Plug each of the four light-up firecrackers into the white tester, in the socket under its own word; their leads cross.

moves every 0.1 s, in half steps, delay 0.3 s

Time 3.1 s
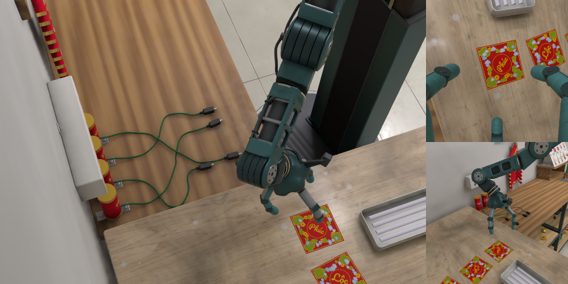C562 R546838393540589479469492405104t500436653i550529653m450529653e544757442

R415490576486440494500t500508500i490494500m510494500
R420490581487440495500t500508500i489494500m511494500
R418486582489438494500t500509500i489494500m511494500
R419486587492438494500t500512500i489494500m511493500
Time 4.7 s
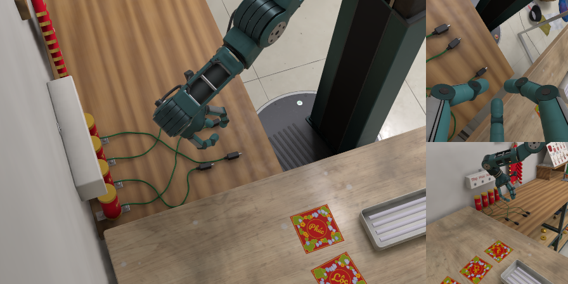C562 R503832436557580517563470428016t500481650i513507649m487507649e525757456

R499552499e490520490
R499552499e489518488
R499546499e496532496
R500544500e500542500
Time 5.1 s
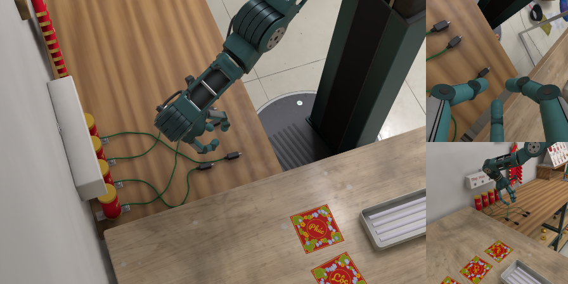C562 R503840436557580517563470429030t500477653i520511652m480511652e525762455

R500542500e501544501
R500542500e500542500
R500542500e500544500
R500542500e500542500
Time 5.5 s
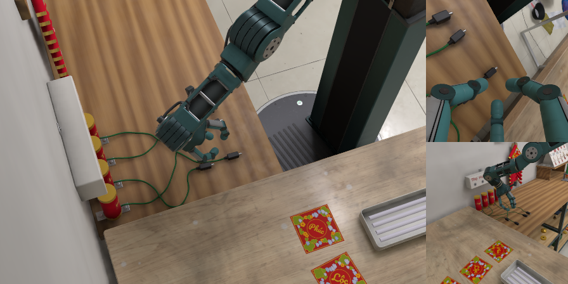C562 R503850436557580517563470428030t500477653i520511652m480512652e524770454

R499534501e507558507
R499520501e512564513
Re507538507
hold
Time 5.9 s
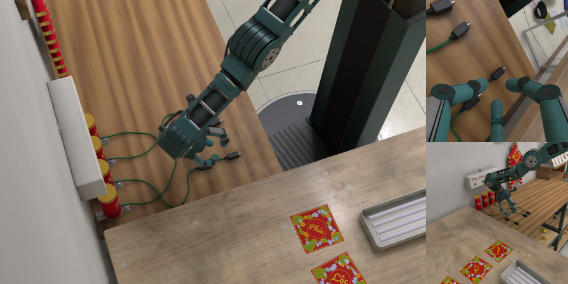C562 R503858435557580517563470429030t500477653i520511652m480512652e524780455

R501500499
hold
hold
R517516503500498500500
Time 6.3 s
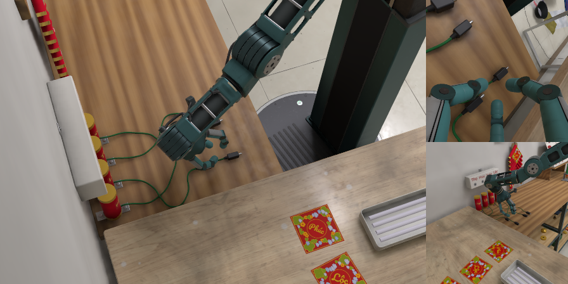C562 R503859436557580517563470428030t500477653i520511652m480512652e525784456

R534532507
R546540509
R542536507
R534532507500498500500
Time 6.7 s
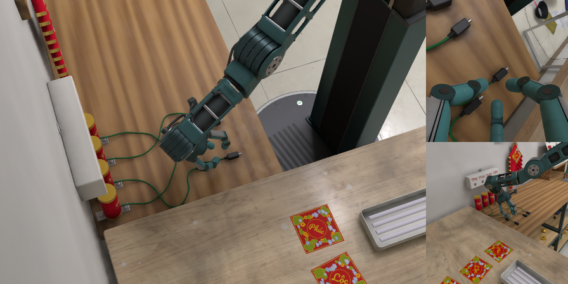C562 R506863436557580518564470429030t500477653i520511652m480512652e529789457

R521526505
R510518502
R501512501
Rt500501500i498499500m502499500
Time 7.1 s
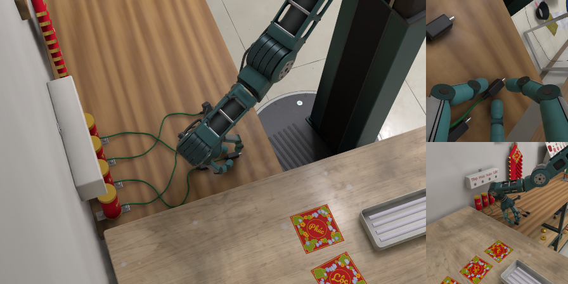C562 R513869437557580519565471430030t500477653i520511652m480512652e535796460

R501510499t500503501i496498501m503498501
Ri496498500
Rt500502501i496498500m503498501
Rt500503501i495497500m503498501
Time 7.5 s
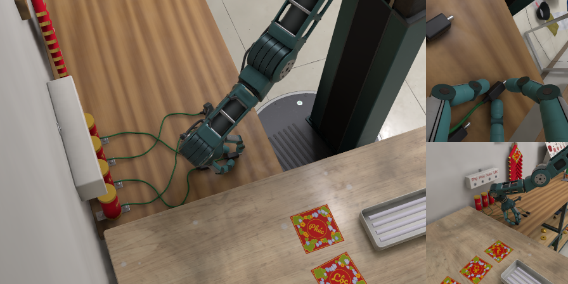C562 R513870438556580519565471430024t500481651i519511652m482510652e534796459

Rm503498501
Rt500497501i495497500m499501500
Ri495497500
Ri495497500
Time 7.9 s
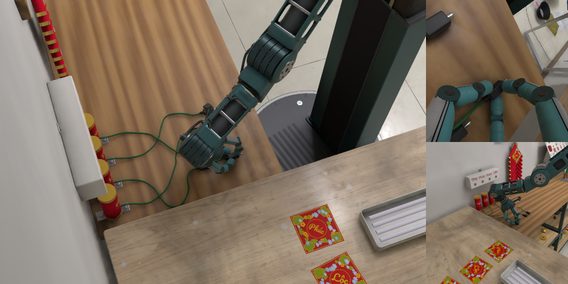C562 R513870437556580518565471430015t500485652i514508653m486508653e534796459

Rt500505499i492495496m508496497
Rt500506498
R501500501
R499490501
R493478498t500505498m507496497
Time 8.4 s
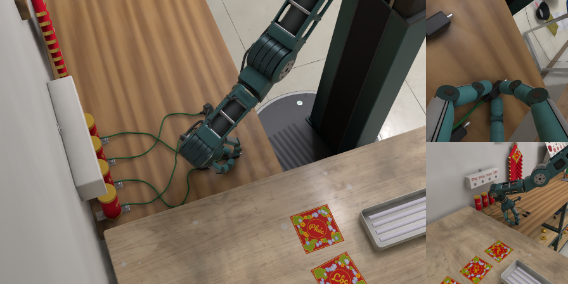C562 R513870437557580519565470430013t500484652i511506653m486508652e534795459

R485470495t500506497i498499499m509495495
R489478497t500507496m510494494
Rt500508496i499499499m511493494
Rt500509496i498499498m511492493
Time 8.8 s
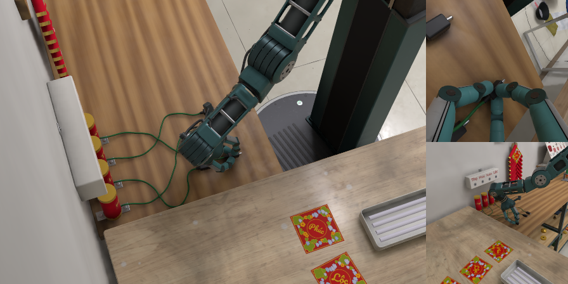C562 R513867437557580518565470430008t500485652i506503650m487508652e534796460

R500500500t500510496i497498498m512491493
R497498500499504499500t500510495i496497498m513490492
R480486497492524497500t500511494i496497498m514489491
R461476496483546497500t499512494m515488490
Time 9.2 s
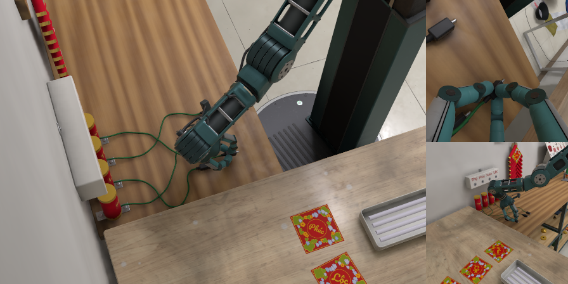C562 R512865437557580518565470430007t500485651i505503649m487507652e534796460

R446474495479556498500t499513493i495497497m516487489
R442476494477558496500t499514493m517486488
R441478492477558496500t499515492i494496496m518486487
R444482493476556498500t499516491m518485486
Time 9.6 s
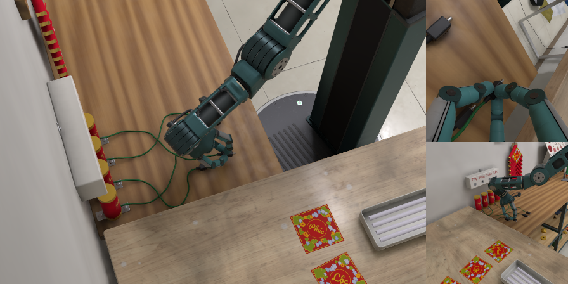C562 R506862436560580499547463420006t500486651i504502649m487507652e528795465

R445484494477556499500t499516491i493496496m519484485
R446484495480558499500t499517490m520483484
R448482497480558499500t499518489i492495495m521482483
R449482498482558498500t499519489m522481482
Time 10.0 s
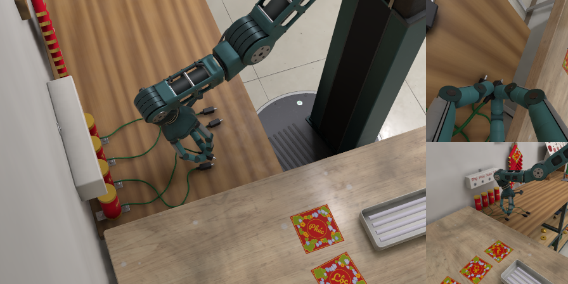C562 R494857433553575461511448415005t500486651i503502649m488507651e521794474

R452480498483560497500t499520488i491495494m523481481
R452476498483560497500t499521488m524480480
R456472500485560495500t499521487i491494494m524479479
R458468501487560495500t499522486i490494493m525479477
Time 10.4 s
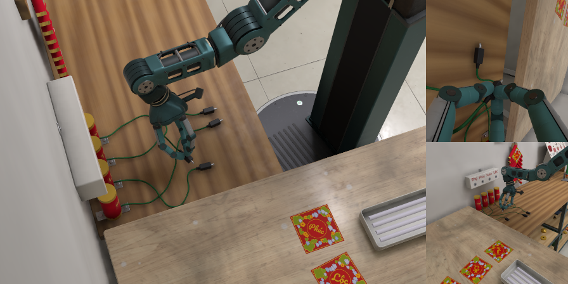C562 R482853431531568433475438426005t500486651i503502649m488507651e521798483

R460466502490560493500t499523485m526478476
R462464503492560491500t499524485i489493493m527477475
R463462504492560491500t499525484i489493492m528477474
R464460506492560491500t499525484m528476473
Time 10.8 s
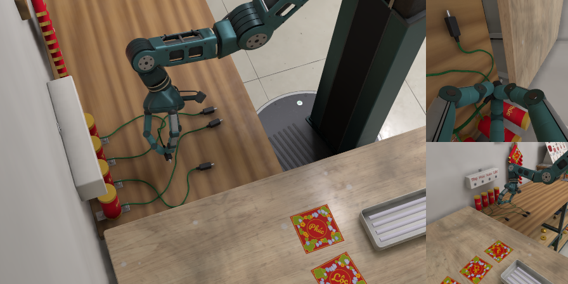C562 R471847431499560420445433450004t500486651i503502649m488507651e526804489

R466458507492560491500t498525483m529476472
R466456507493560490500t498526483i490494493m529476472
R467456506492562488500t498526483m529476472
R467456506490562490500t498526483i491494494m529475472
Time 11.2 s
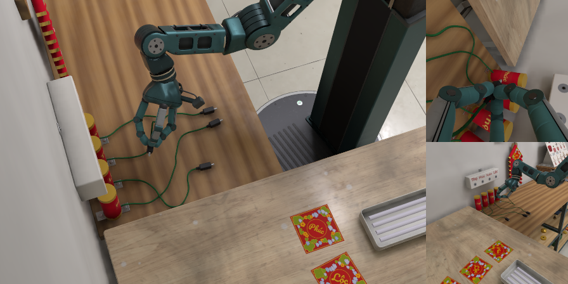C562 R463838432468556424426435483004t500486651i503502649m488507651e531808491

R469458507490560490500t498526482m529475471
R467460509490560490500t498526483i492495495m529475471
R467460509486560488500t498526483m529475471
R467462509482558490500t498526482m529475470
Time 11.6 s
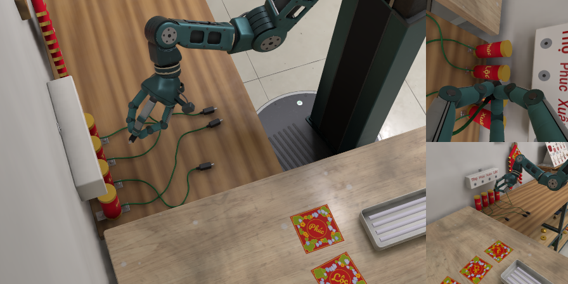C562 R455829434441556441422441521004t500486651i503502649m488507651e534810491

R467468509482554490500t498526482i493495496m529474470
R471474508481548488500t498527482i493496496m529474470
R483484505486530494500t498527482i494496497m529474470
Rt498527482i494496497m529474470
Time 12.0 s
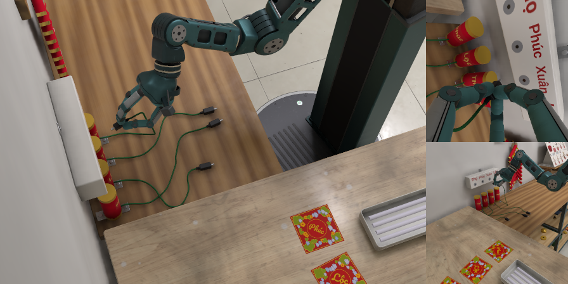C562 R447821436426557464435451558004t500486651i503502649m488507651e533809488

R499500501t498527481i495497497m529474469
R499500501500500500500t498527481m529473469
R497500500t498527481i496497498m530473469
R490500498t498527481i496497498m530473468
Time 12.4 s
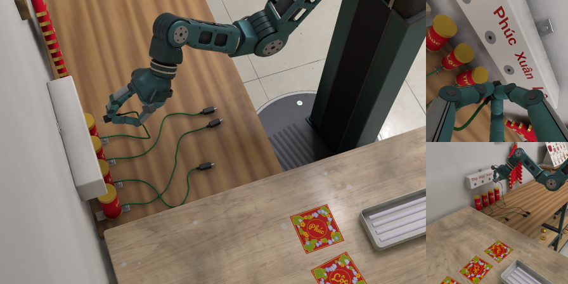C562 R444818437422557474445459573004t500486651i503502649m488507651e533809487

R480500494500502503500t498527481i496497498m530473468
R476500492t498528481i496497498m530473468
R478502491500502503500t498528481m530473468
R480500494t498528481m530473468
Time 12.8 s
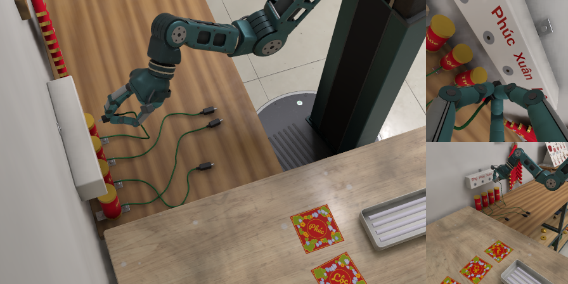C562 R442818437422557474446459573004t500487650i503502649m488507651e532808487

R485500495t498528481m530473468
R486500497t498528481m530473468
R487502495t498528481m530473468
R487502495t498528481m530473468
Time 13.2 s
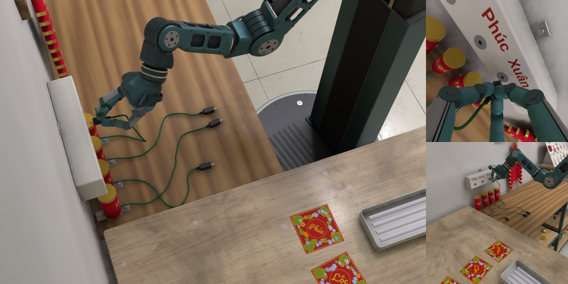C562 R438818435421556475447458574004t500487651i503502649m488507651e529806486

R486504497t498529480i494496497m532472465
R485504495t498532476i491494494m535471460
R482506495t498534474i487492491m537470455
R482508495t498533475i486491490m537470455
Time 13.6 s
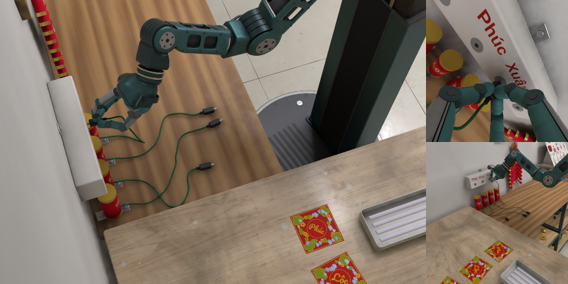C562 R436818435421556475447458574004t500487650i503502649m488507651e528804485

R482508495t497533475m535471458
Rt497533475i486492491m535471458
Rt497533475i487492491m535470458
Rt497533475i487492491m535470458
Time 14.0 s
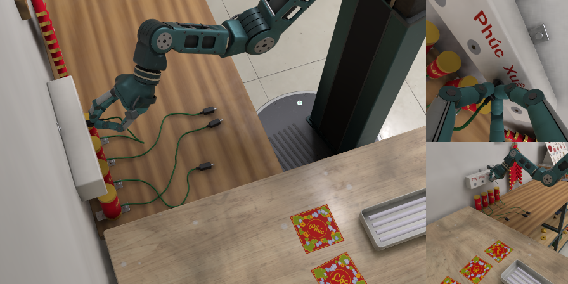C562 R435818434421556475447458574004t500487650i503502649m488507651e527804485

Rt497533475m535470458
Rt497533474m535470457
R492506500t497533474m535470457
R494504500t497533474m535470457
R499502501t497533474i487492491m535470457
R501502501t498526482i490494493m532476468
Rt499510495i496498498m511490492
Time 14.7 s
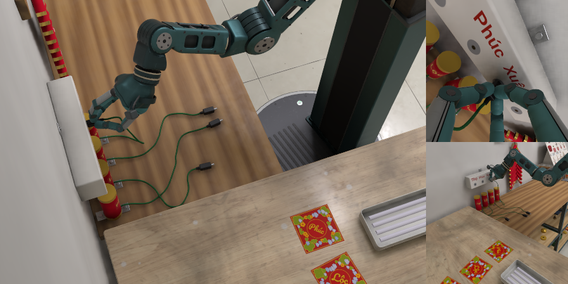C562 R435818434421556475447458574004t500487650i503502649m488507650e527804485

Rt500499500i501500500m500500501
Rt500499500i501501500m499500500
Rt500499500i502501500m499501500
Ri502501500
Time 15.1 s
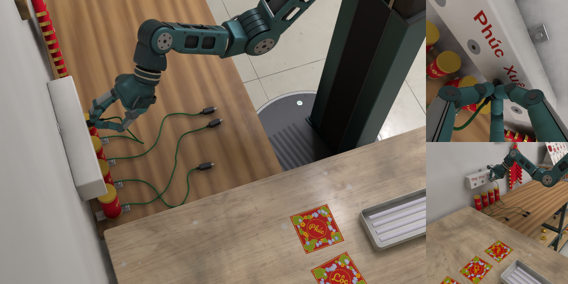C562 R435818434421556475447458574005t500486650i503502649m488507651e527804485

Rt500500499m500500499
hold
Rt500499499i502501500m499501499
R504496502t500494500i510506501m495503500
R508490503t500491501i513507502m493504501
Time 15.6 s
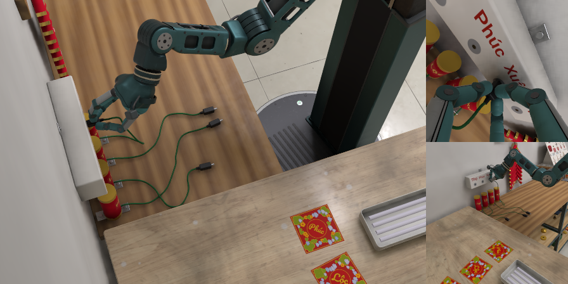C562 R435818434421556475447458574010t500483650i505503649m486508651e527804485

R517482506t500493502i512507503m495503502
R527472505501496501500t500498501m498501501
R534466495511480512500t500502501m500500501
R536464483522462521500t500502501
R536470474525452523500
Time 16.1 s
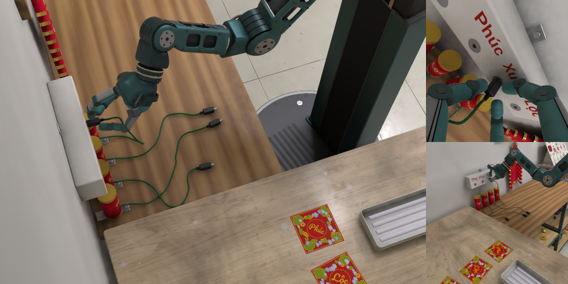C562 R437816435421556475447458574029t500475652i517510651m480512652e529805485

R536476469525450523500
R535490467525448521500
R534500466523446519500
R534512469521444519500
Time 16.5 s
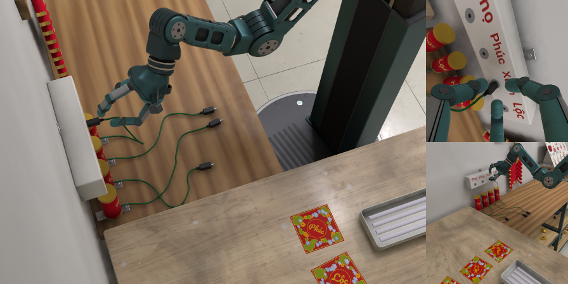C562 R445809431422549460437441550029t500477653i519511652m480512653e530806485

R534520469519444518500
R534528469521444516500
R532530470521444516500
R532534473518444516500
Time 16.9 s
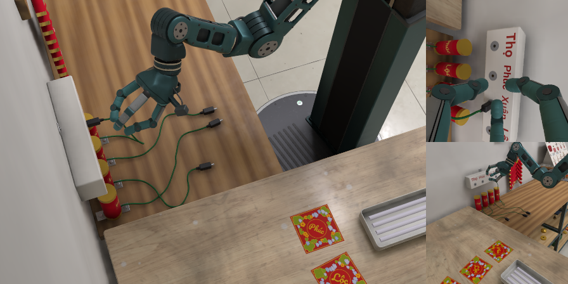C562 R453809424435547439435425512029t500477653i519511652m480512653e529805484

R532538473517444515500
R531540474518444513500
R530540477518442513500
R532540478518442513500
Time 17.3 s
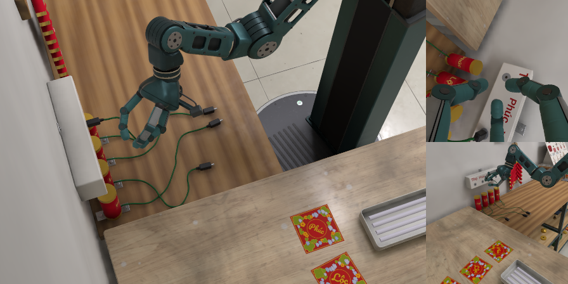C562 R461816417458550424446419477029t500477653i519511652m480512653e528803482

R533538480519442512500
R533536486522442509500
R531532490522444506500
R531528495524444505500
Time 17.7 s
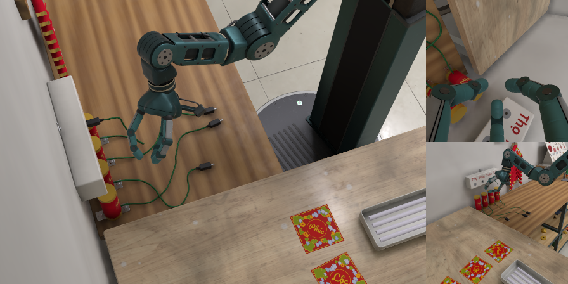C562 R468825412487557419471420448029t500477653i519511652m480512653e525800478

R531526501525444501500
R531522512528444498500
R530518521528446495500
R529514528530446494500
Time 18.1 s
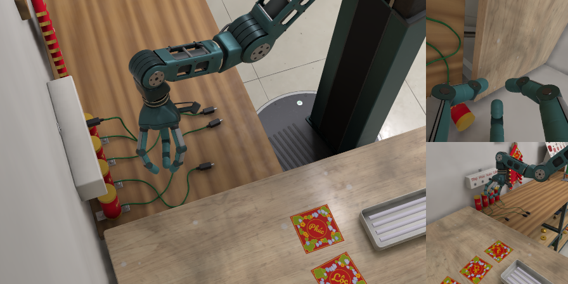C562 R476832411516570431500430429029t500477653i519511652m480512653e521792471

R527510535529448492500
R526508542529448492500
R525508545529446490500
R525504548529446490500
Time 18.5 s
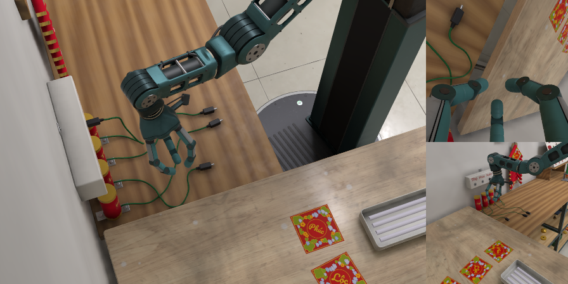C562 R483836416542581459529445422029t500477653i519511652m480511653e517782463

R523504547526450490500
R515502530519468494500
hold
hold
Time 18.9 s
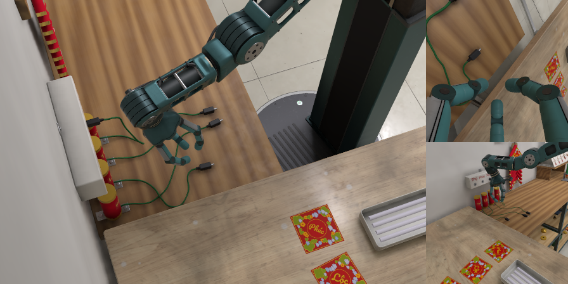C562 R488838427557582495555458428029t500477653i519511652m480511653e517775457

R500502500
hold
R500510500e500508500
R500522500e500522500
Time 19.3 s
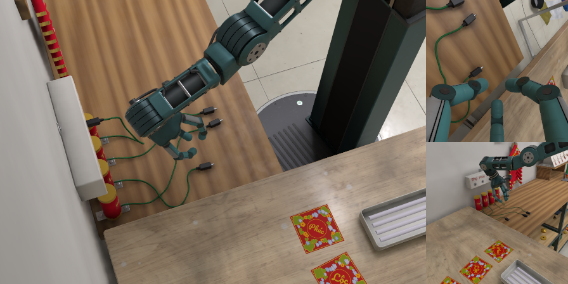C562 R490838430559581505561460431029t500477653i519511652m480511653e517773456

R500538500e499534499
R500550500e497534497
R499550499e497532497
R499544499e497534497
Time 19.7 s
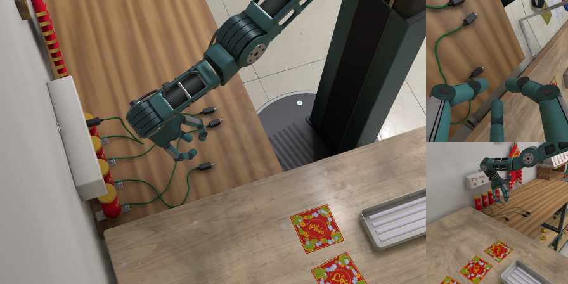C562 R490841430559581505561460431029t500477653i519511652m480511653e517777456

R500540500e500540500
R500536500e500540500
R500536500e500540500
R500538500e500540500
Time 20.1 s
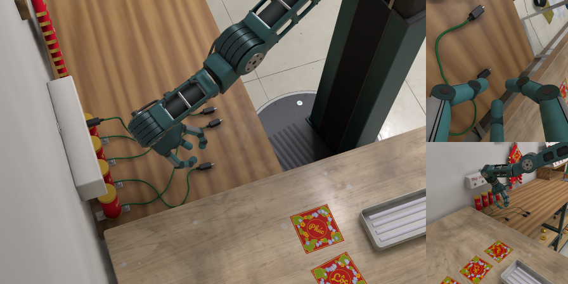C562 R490852430559581505561460431029t500477653i519511652m480511653e516785456

R500538500e500538500
R500536500e500538500
R500526500e501544501
R500512500e503536503
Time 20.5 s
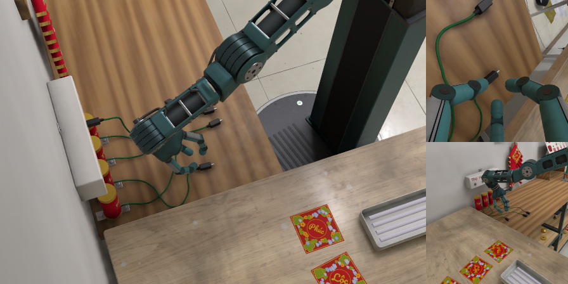C562 R490860430559581505561460431029t500477653i519511652m480511653e517793456

Re501516501
hold
hold
hold
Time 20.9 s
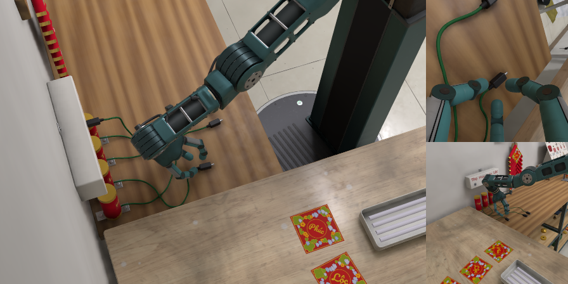C562 R490864430559581505561460431029t500477653i519511652m480511653e517800456

R517514498507500499500
R533526497513500499500
R531528498
R520526501
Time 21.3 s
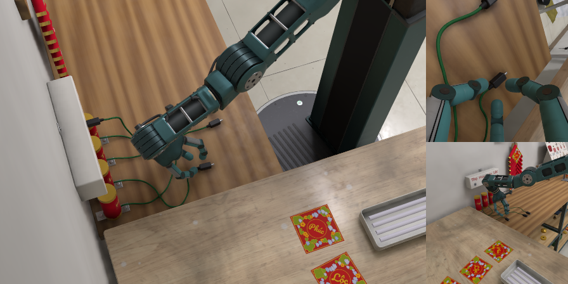C562 R490864430559581505560461431029t500477653i519511652m480511653e517799455

R508518503
R504514502
Rt500503501i496498500m504497500
hold
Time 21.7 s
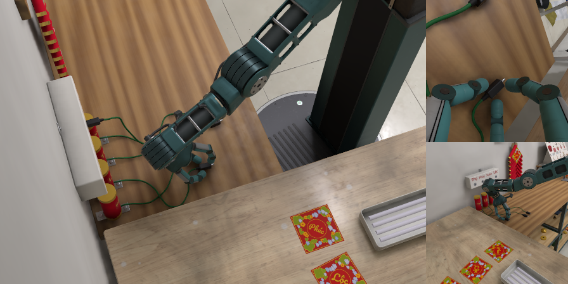C562 R495869430559580510561464429028t500479652i519511652m480511653e520802455

R503510497t500501502i496498500m504497500
Rt500502501i496498500m504498500
Rt500497501i496498500m499500500
Rt500496501i496498500
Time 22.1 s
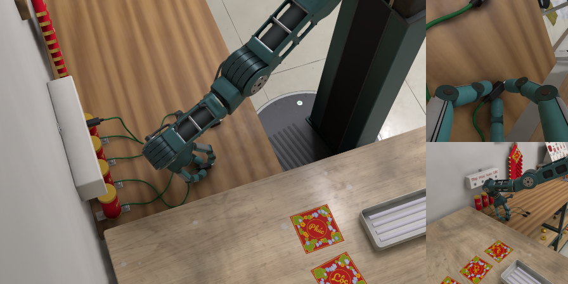C562 R495870430559580510561465429019t500485651i517510652m484509652e520802454

Ri496498500
Ri498499500
Rt500502499i493496496m507496497
hold
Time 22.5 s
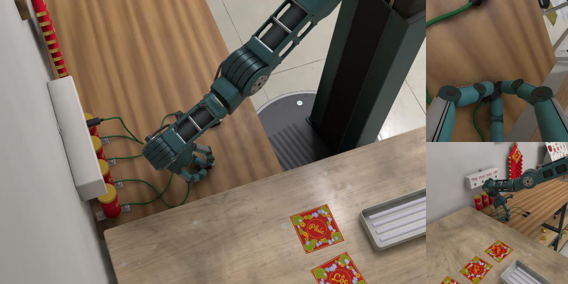C562 R495870430559580510561464429015t500485651i513507653m484509652e520802454

R501502499
R500494500500500500500t500502500
R494482500
R486470497t500505498i498499499m507496496
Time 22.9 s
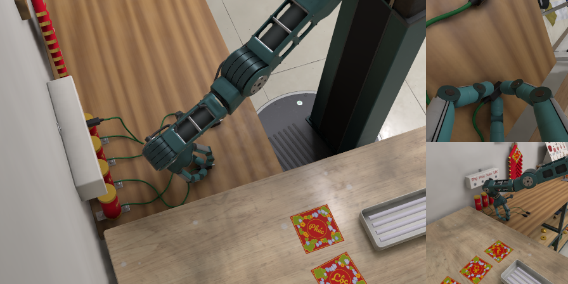C562 R496870430559580510560464429013t500485651i511506651m486508652e520802454

R485472495t500507497i499499500m508495496
R493486498i498499500m509494496
Rt500508496i497498499m510493495
Rt500509496i496497498m511492494
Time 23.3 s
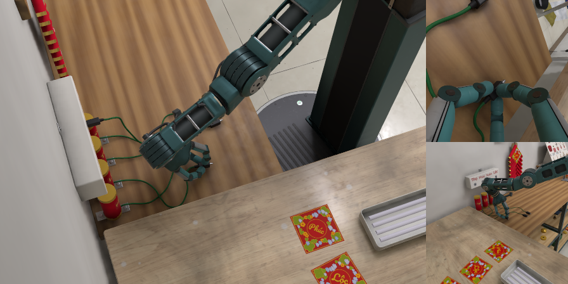C562 R494865430559580510561464429009t500485651i507504649m486508651e519799454

Rt500510496i496497498m512491493
R500496500t500511495i496497498m513490492
R500486500t500511494i496497497m514489491e500486500
R500472500t500512493i496497497m515488490e500468500
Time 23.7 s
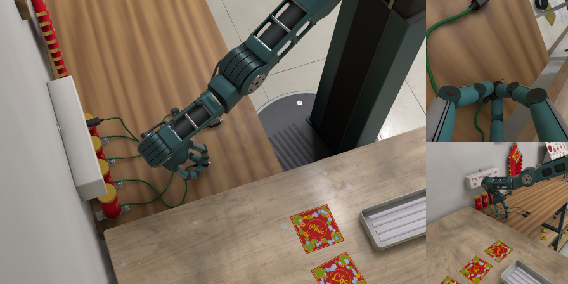C562 R493865430559580510560464429007t500486651i505503649m487508652e519799454

R500458500t499513493i495497497m516487489e500460500
R501446501t499514492i495497497m516486488e503466503
R501448501t499515492i495496497m517485487e503464503
R501452501t499516491i494496496m518484486e501458501
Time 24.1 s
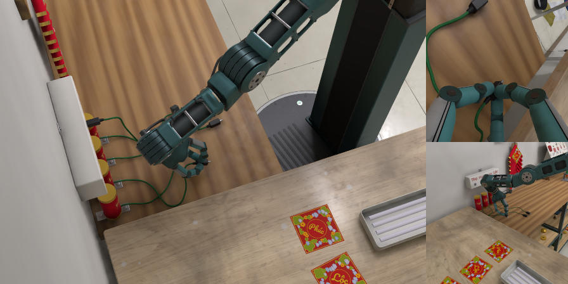C562 R493859429559580510560464429006t500487651i504502648m487508651e519794454

R500454500t499516491i494496496m519484486e500454500
R500454500t499517490i493495496m519483485e500454500
R500456500t499518489i493495496m520482484e500454500
R500456500t499519489i492495496m521481483e500454500
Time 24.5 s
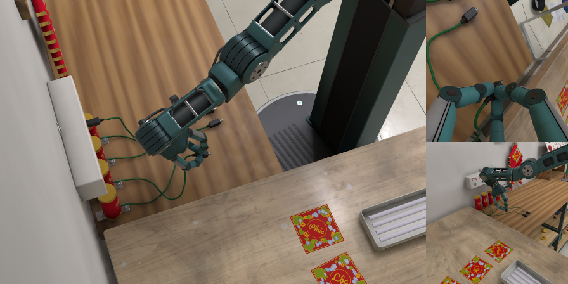C562 R493848430559580510560464429005t500487651i504502648m487508651e519785454

R500458500t499520488i492495495m522480482e499454499
R500466500t499521487i492494494m523480480e499452499
R500480500t499522486i491494494m524479479e497458497
Rt499523485m525478478
